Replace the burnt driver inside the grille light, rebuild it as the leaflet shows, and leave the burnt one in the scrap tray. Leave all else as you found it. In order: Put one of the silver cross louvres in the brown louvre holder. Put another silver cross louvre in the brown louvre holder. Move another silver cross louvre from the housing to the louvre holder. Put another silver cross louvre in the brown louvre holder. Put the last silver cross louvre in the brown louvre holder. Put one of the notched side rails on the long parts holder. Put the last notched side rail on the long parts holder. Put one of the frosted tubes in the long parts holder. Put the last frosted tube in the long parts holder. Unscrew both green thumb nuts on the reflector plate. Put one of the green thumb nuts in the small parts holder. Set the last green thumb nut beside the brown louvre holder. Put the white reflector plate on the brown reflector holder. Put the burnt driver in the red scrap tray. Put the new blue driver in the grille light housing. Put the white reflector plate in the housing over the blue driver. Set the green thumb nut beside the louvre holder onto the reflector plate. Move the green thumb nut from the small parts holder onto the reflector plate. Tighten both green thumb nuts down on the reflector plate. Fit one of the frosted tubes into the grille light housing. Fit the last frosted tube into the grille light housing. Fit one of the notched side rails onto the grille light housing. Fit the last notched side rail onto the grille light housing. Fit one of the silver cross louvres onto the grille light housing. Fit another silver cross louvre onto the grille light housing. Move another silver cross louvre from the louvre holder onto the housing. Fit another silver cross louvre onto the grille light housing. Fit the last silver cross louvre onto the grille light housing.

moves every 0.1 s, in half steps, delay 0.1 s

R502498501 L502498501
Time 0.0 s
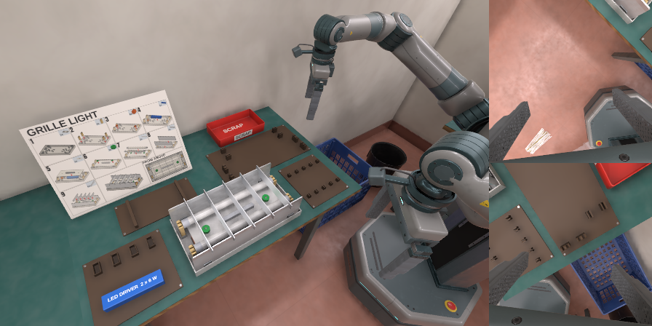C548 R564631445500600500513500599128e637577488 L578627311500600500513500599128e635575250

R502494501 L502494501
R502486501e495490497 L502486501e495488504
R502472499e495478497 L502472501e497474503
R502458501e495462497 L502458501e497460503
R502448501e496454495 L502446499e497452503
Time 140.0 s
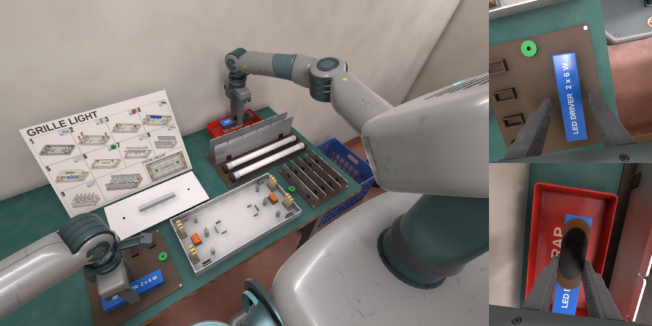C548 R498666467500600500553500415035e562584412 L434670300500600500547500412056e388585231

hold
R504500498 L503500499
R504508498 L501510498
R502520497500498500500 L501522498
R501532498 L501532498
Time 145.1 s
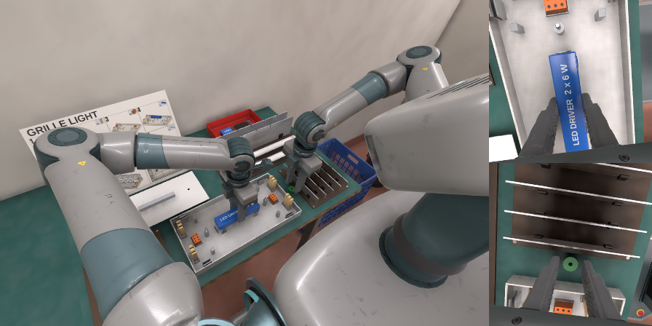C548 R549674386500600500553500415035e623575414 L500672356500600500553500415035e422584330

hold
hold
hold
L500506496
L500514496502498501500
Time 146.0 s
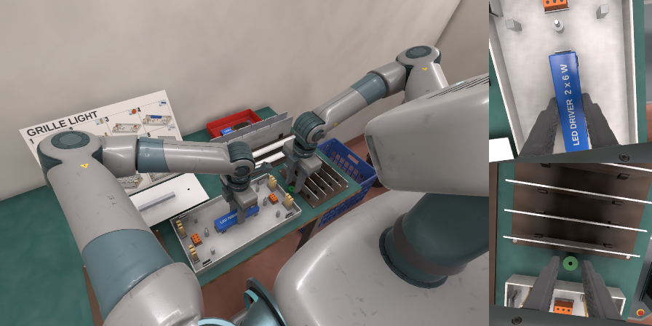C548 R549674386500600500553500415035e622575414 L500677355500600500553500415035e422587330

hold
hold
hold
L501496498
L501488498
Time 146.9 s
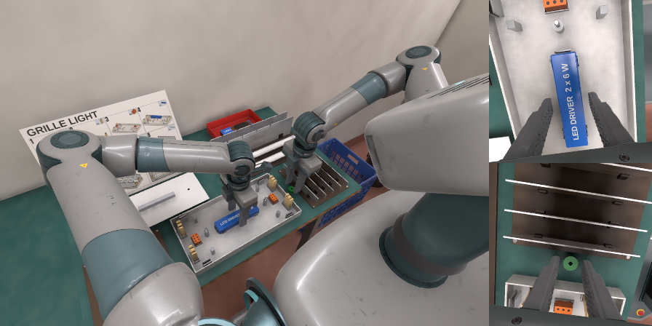C548 R549674386500600500553500415035e622575414 L500673355500600500553500415056e422584330

L476468502500500500478
L453478505
L427486510
L401490514
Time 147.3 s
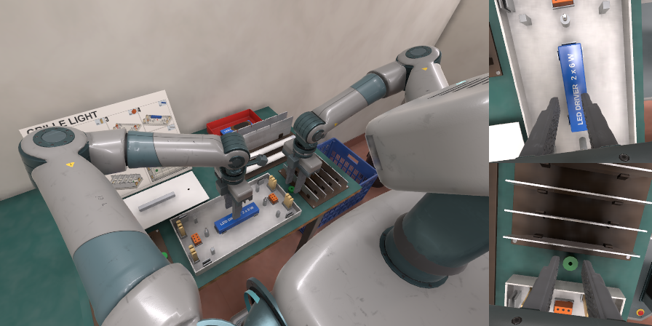C548 R549674386500600500553500415035e622575414 L493668357500600500553500415034e417581325

L385494518
L376496518
L373498518
L373500518e452496428
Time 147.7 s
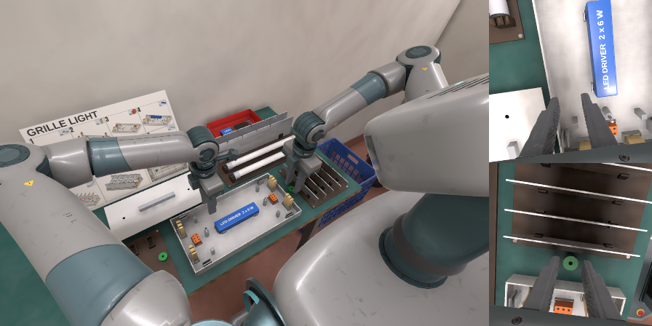C548 R549674386500600500553500415035e622575414 L472667360500600500553500415034e405580311

L372500520e457496431
L372500520e465496438
L375498519
L386500517
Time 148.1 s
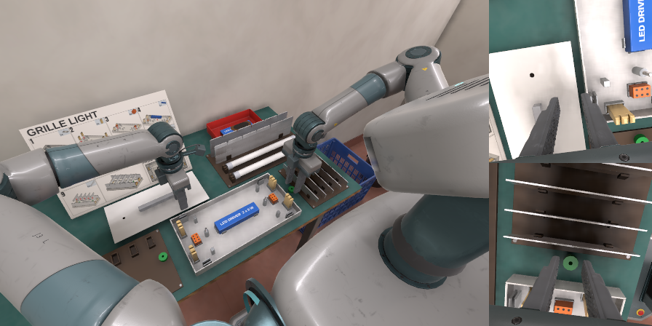C548 R549674386500600500553500415035e622576414 L449668364500600500553500415034e398580299

L401500514
L428500511
L452498507
L476498505
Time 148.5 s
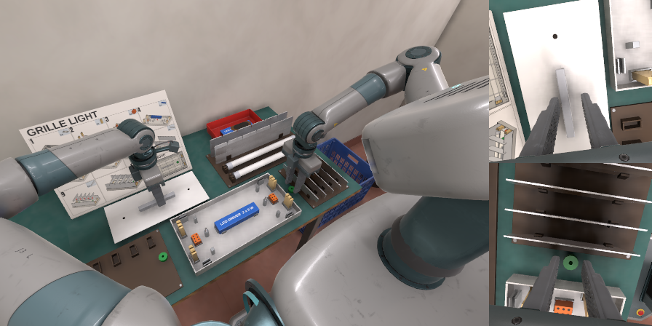C548 R549674386500600500553500415035e622576414 L435668367500600500553500415034e395581294

L490498501
hold
hold
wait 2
L503498499
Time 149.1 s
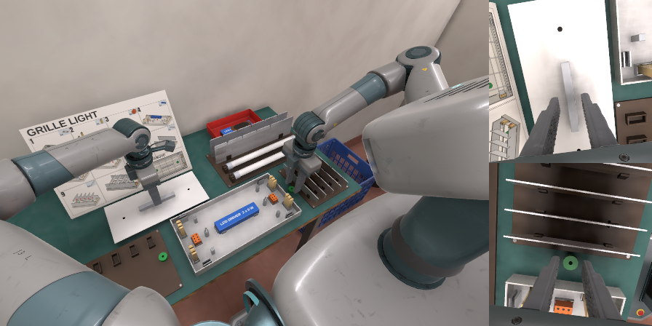C548 R549674386500600500553500415035e622576414 L433668367500600500553500415034e395581293

hold
hold
hold
L501506498
L501516498
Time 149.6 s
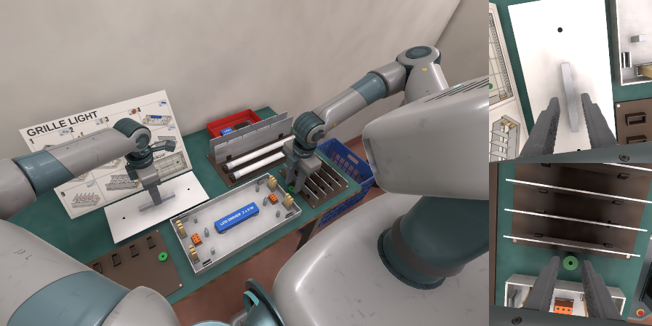C548 R549674386500600500553500415035e622576414 L434668367500600500553500415034e395581294

L501524498
L501528498
L501522498
L501514498
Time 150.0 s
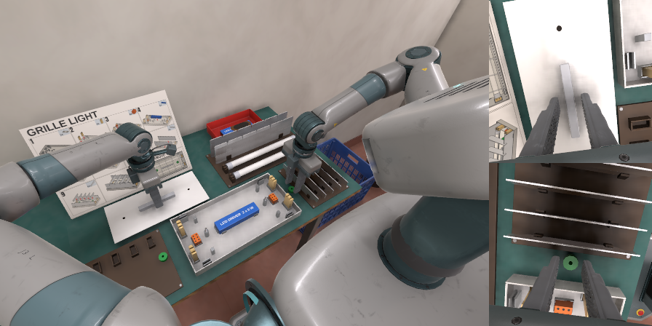C548 R549674386500600500553500415035e622576414 L434673367500600500553500415034e395583294

hold
hold
hold
L501500498500500500472
hold
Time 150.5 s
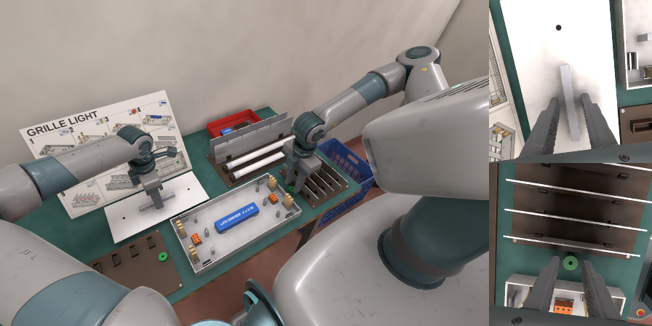C548 R549674386500600500553500415035e622576414 L434674367500600500553500415034e395584294

hold
L501498498
L501492498
L501480498e500486500
L505464499e502478504
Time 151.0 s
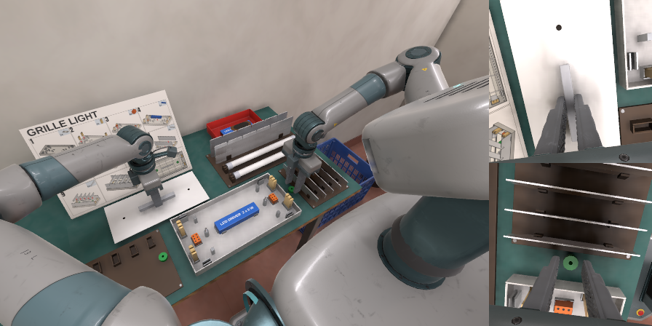C548 R549674386500600500553500415035e622575414 L434673367500600500553500415013e395583294

L516450496e502472504
L537444492e505470507
L563440488
L586446483
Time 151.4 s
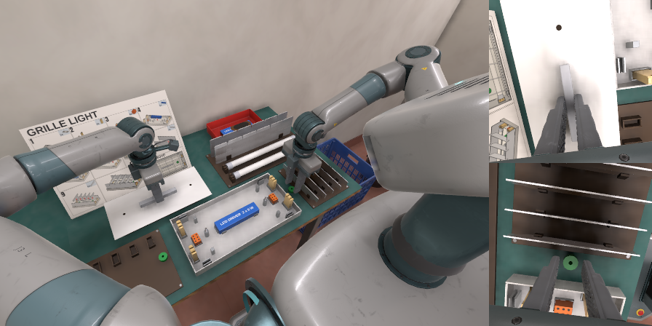C548 R549674386500600500553500415035e622575414 L439664366500600500553500415013e396578295

L609458480
L620470477
L627482477e535486562
L627488477e541488568
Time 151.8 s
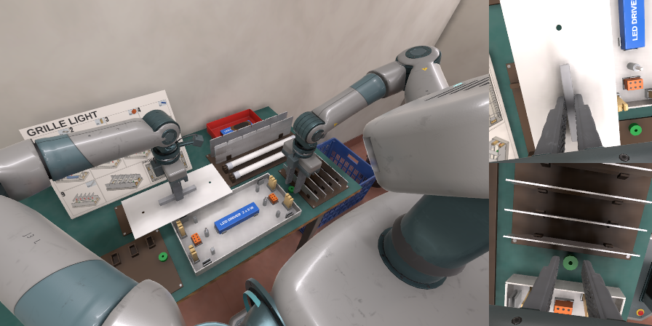C548 R549674386500600500553500415035e622575414 L459659363499600500554501416013e401574303

L627494477e549494575
L628496475e554498578
L628500475e558498578
L621502476
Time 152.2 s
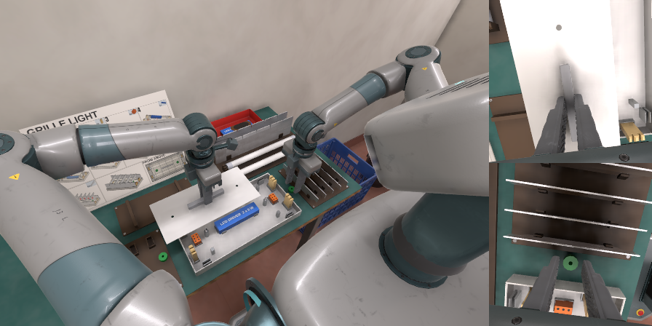C548 R549674386500600500553500415035e622575414 L482658359499600500553501416013e410573317

L608504478
L586506483
R499498497 L561510487
L536516491
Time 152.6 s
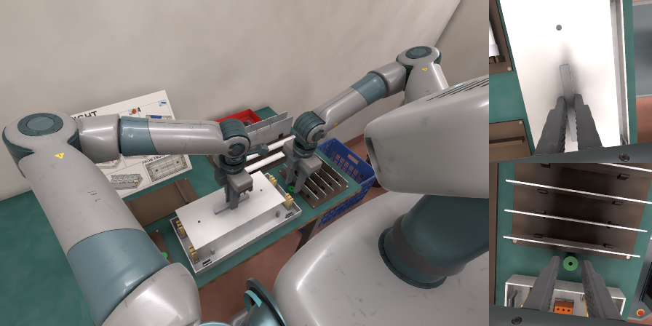C548 R549674386500600500553500415035e622575414 L498660356499600500553500415013e421574328

L516524493
L505522496
L499514497
hold
